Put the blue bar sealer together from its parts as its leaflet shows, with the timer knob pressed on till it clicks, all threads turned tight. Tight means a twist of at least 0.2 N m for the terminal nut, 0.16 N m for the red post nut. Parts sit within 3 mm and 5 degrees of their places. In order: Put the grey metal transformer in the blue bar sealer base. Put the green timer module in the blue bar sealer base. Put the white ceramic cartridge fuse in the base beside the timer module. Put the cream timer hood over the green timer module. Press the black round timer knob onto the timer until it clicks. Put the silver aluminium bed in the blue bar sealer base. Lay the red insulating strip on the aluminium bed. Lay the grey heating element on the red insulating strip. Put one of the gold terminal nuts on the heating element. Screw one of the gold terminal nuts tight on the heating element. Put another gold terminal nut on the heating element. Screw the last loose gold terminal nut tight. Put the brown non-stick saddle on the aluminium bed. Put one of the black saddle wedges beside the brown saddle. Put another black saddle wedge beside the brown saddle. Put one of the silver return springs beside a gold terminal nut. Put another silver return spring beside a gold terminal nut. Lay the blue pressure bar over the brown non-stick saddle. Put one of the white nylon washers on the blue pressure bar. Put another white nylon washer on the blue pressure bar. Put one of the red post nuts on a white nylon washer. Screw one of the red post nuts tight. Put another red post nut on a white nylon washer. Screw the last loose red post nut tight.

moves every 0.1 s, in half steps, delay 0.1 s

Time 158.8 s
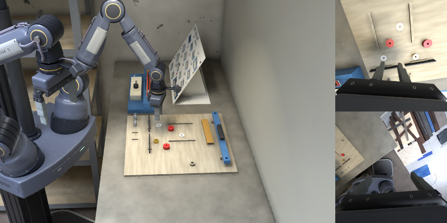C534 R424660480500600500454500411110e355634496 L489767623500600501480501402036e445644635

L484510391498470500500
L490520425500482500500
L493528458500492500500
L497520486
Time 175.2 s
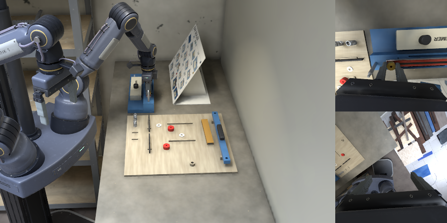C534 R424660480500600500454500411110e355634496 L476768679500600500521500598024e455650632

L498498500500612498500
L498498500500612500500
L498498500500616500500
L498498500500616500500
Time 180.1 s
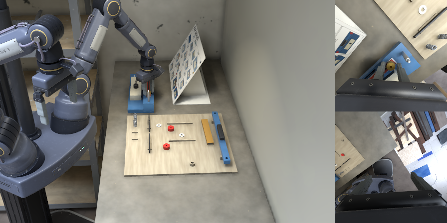C534 R424660480500600500454500411110e355634496 L476768679500600500434500425032e438647651

L498498500500384500500
L498498500500386500500
L496498500500388500500
L498498500500384500500
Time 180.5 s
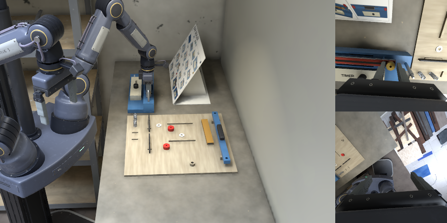C534 R424660480500600500454500411110e355634496 L476768679500600500512500401032e441647648

L498498500498388498500
L498498500500386498500
L496500500500386500500
L498500498500386500500
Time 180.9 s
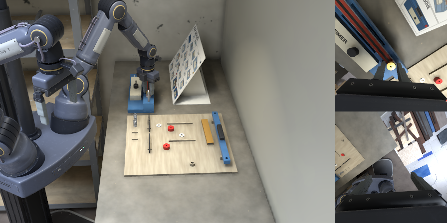C534 R424660480500600500454500411110e355634496 L476768679500600500582500443032e444647644

L498498500500386500500
L498498500498386500500
L498498500500388498500
L498498500500384500500
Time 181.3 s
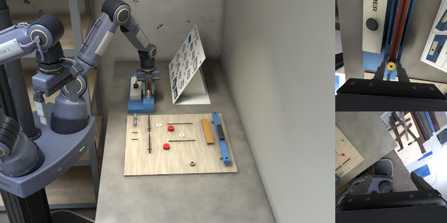C534 R424660480500600500454500411110e355634496 L476768679500600500597500523032e448648640

L496498498500384500500
L498498500500386500500
L498500498500388500500
L498500500500388500500
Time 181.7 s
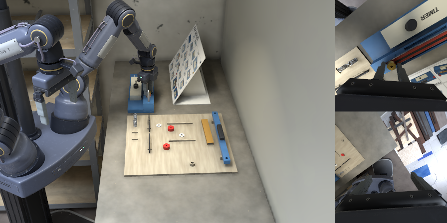C534 R424660480500600500454500411110e355634496 L476768679500600500547500588032e454649634

L496498500500386498500
L496498500500388498500
L498500500500386500500
L500500500500386500500
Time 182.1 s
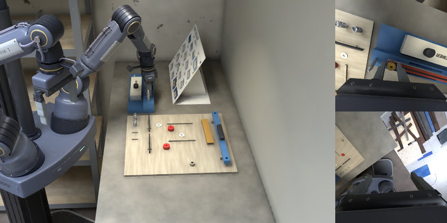C534 R424660480500600500454500411110e355634496 L476768679501600500466500594032e459653627

L498498500500394500480
L496498500500420500500
L498498500500450500500
L498498500500478500500
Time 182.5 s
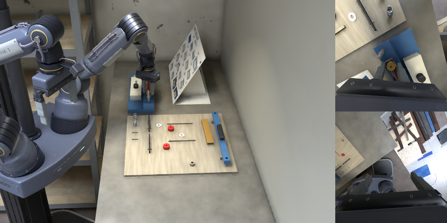C534 R424660480500600500454500411110e355634496 L476768679500600500412500547028e466658621

L498498500500494500500
hold
hold
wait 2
L498498500500546500500
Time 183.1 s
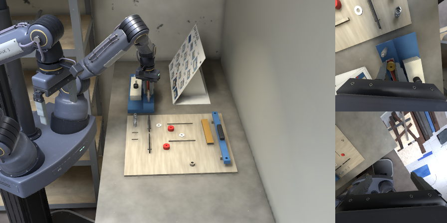C534 R424660480500600500454500411110e355634496 L476768679500600500407500537022e466658620

L498498500500594500500
L498498500500612500500
L498498500500614500500
L498498498500612500500
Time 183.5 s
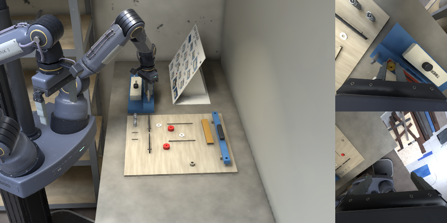C534 R424660480500600500454500411110e355634496 L476768679500600500449500586022e462655625

L498498498500614500500
L498498498500616500500
L498498498500616500500
L498498498500612500500
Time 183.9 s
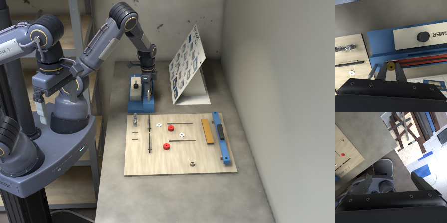C534 R424660480500600500454500411110e355634496 L476768679500600500530500595022e456650631

L498498498500612500500
L498498496498612500500
L498498496498612500500
L498498496498614500500
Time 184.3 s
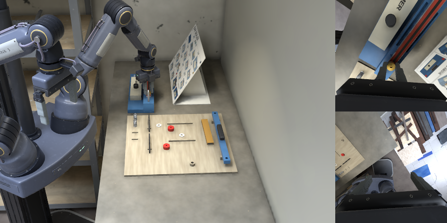C534 R424660480500600500454500411110e355634496 L476768679500600501591500542022e450648637

L498498496500614500500
L498498496500612500500
L496498496500614500500
L496498496500614500500
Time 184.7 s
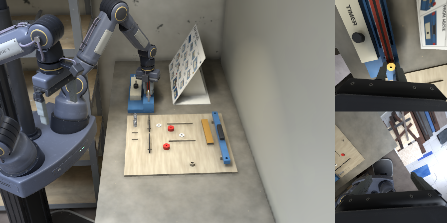C534 R424660480500600500454500411110e355634496 L477768679501600501592500461022e446647642

L496498496500614502500
L496498496500614502500
L496498496500614502500
L496498496500614502500
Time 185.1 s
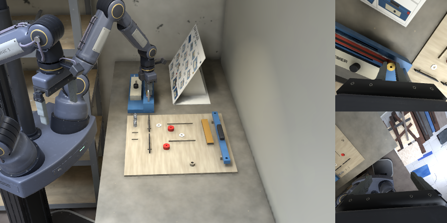C534 R424660480500600500454500411110e355634496 L477768679501600500532500405022e442647647

L496498496500614500500
L496498498500616500500
L496498498500612500500
L496498498500614500500
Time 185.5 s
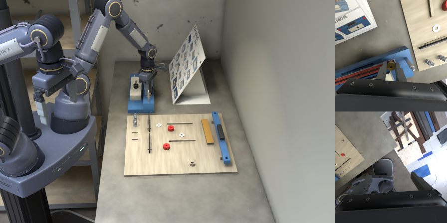C534 R424660480500600500454500411110e355634496 L477768679501600500450500413022e439647650

L496498498500614500500
L496498498502614500500
L496498498502614500500
L496498500500614500500
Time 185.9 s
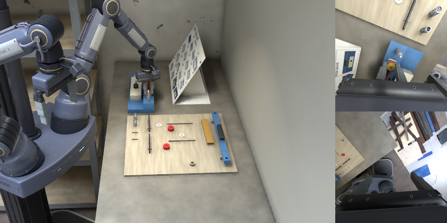C534 R424660480500600500454500411110e355634496 L476768679500600500402500479022e436647653

L496498500500612500500
L498496500500616500500
L498496500500610500510
L498496500500582500509
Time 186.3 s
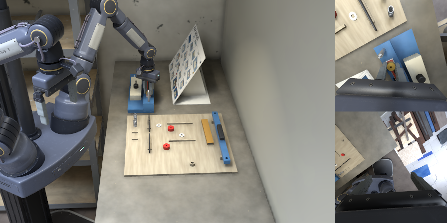C534 R424660480500600500454500411110e355634496 L476768679500600500419500558022e434648656

L498496498500548500500
L498496498502522500500
hold
L498500500
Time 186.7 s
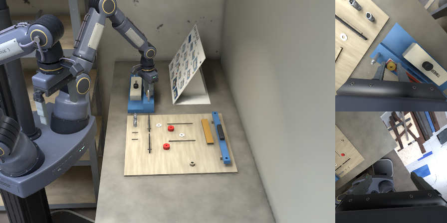C534 R424660480500600500454500411110e355634496 L476768679500600500442500581031e432648657

hold
hold
hold
L498498500498454498500
L498498500498406498500
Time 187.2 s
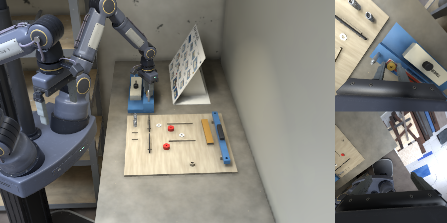C534 R424660480500600500454500411110e355634496 L476768679500600500441500581031e432648657

L498498500500384500500
L498498498500388502500
L498498498500384500500
L498500498500384500500
